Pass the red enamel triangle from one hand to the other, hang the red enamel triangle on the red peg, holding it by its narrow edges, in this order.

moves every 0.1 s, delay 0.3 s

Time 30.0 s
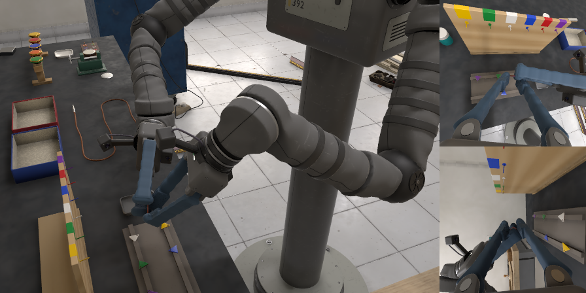C535 R467622385502514401482597514018e453597531 L471626385435576504491487599017e581620404

R501489543e494494543
R504486551e493489550 L499500501
R507485559e495487557 L495498505501498498500
R508484562e498486560 L489496510502496496500
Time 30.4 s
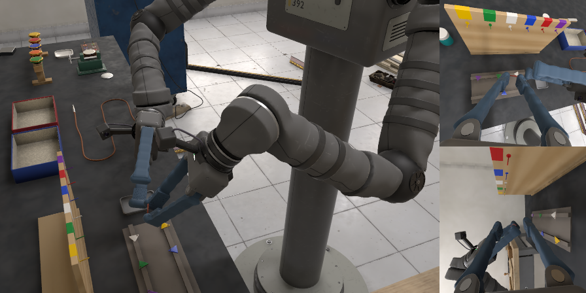C535 R465620395502514401482597514050e451596539 L471625385435576505491487599016e581620404

R507485559e502486558 L483494515503494493500e471491504
R507487552499499500500e505487552 L478492520503492491500e462487506
R505489540 L473490524504491489500e453482507
R504492528 L469489528505489487500
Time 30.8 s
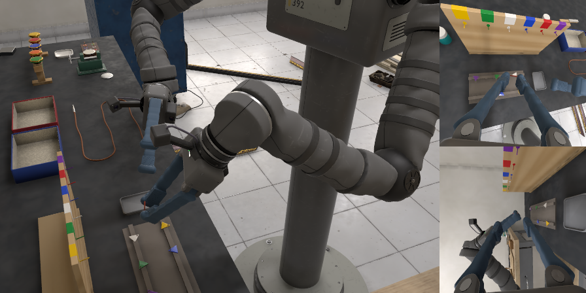C535 R467615415502515401482597514050e449592557 L469625387437577504488485598016e579619404

R502496516 L466488528505489487500
R501498507 L465489526505489488500
L466492518504492491500
L469496509503494493500
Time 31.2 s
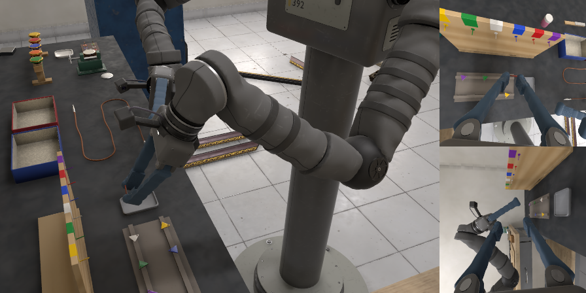C535 R469612428502514401481597513050e451587572 L459622395447585502475482595016e564614406

L475500501
L482501497
L490502497
L495501498
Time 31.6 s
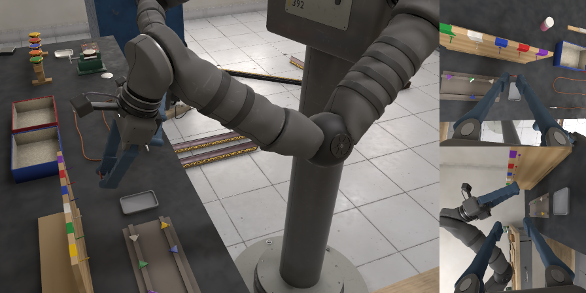C535 R469611429503514401481597513050e451587574 L448619401457590502464481591016e548604410

hold
hold
hold
L494501497
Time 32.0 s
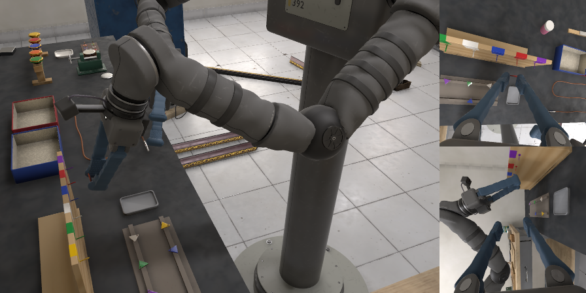C535 R469611429503514401481597513050e451587574 L444620400458591502463481591016e545600410

L489501494500500499500
L486502494
L488503495
hold
hold
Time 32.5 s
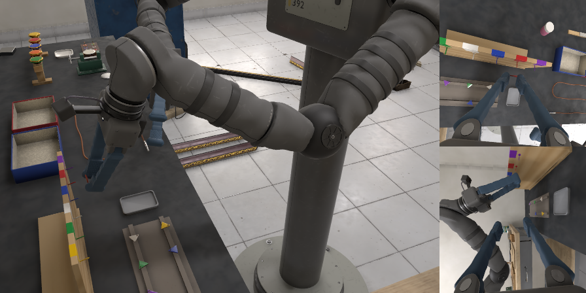C535 R469611429503514401481597513050e451587574 L442620399458591501463482591016e543599410

hold
hold
hold
L499501500
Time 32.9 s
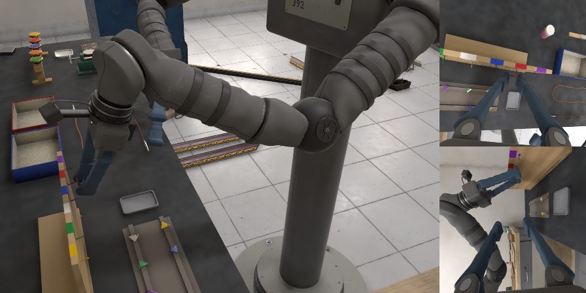C535 R469611429503514401481597513050e451587574 L439621398458591502463482591016e541596410

L499502500
L498502499
L498502499
L497501499
L497501499
L496500499
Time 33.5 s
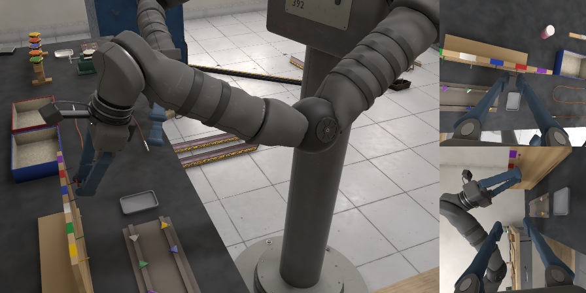C535 R469611429503514401481597513050e451587574 L439621398458591501463482591016e541596410

L496500499
L497500499
hold
hold
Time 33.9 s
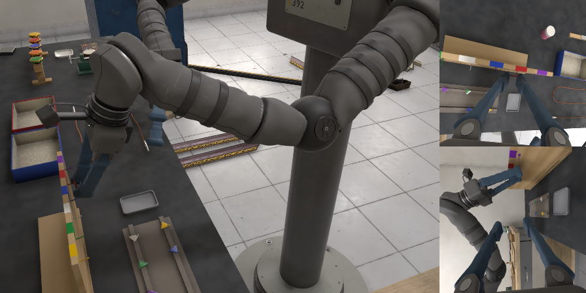C535 R469611429503514401481597513050e451587574 L438622397458591502463482591016e541595410

hold
L500500500500501500515
hold
hold
hold
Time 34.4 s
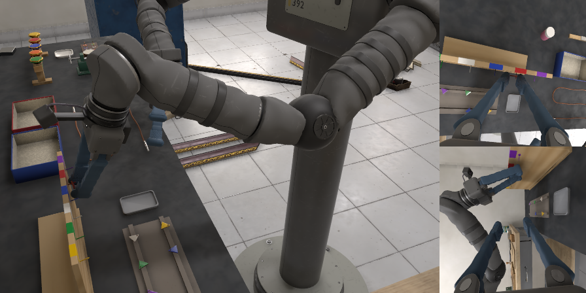C535 R469611429503514401481597513050e451587574 L437622397458591501463482591016e540595410

hold
hold
L504499501
L512498504
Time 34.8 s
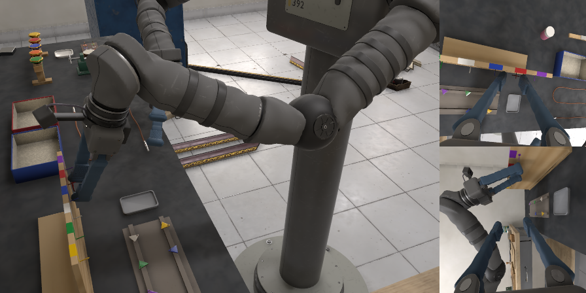C535 R469611429503514401481597513050e451587574 L437622397458591502464482592032e540595410

L519496507500500500539
L523493509
L526490510
L530486512
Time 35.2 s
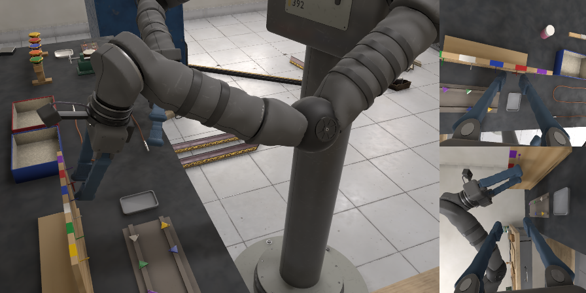C535 R469611429503514401481597513050e451587574 L440621398458591502464482592037e541596410

L530486512500500499500
L525488510
L517492507e504506503
L509496504
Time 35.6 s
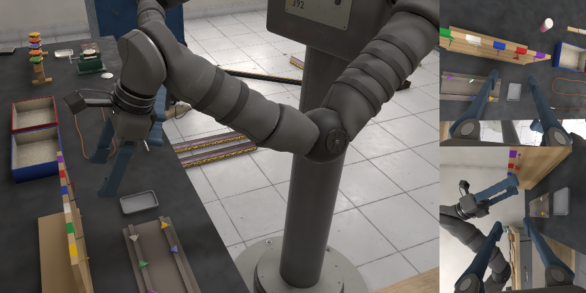C535 R469611429503514401481597513050e451587574 L449617401458591502464482592070e546602410

hold
hold
hold
hold
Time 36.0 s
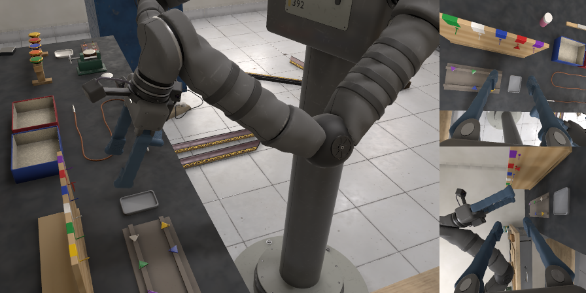C535 R469611429503514401481597513050e451587574 L455615404458591501464482592070e549605410

hold
hold
hold
hold
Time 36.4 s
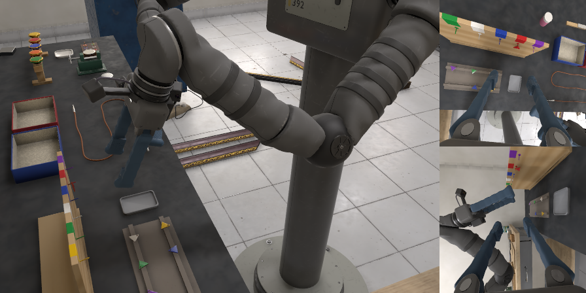C535 R469611429503514401481597513050e451587574 L455615404459591502464482592070e549605410

hold
hold
hold
hold
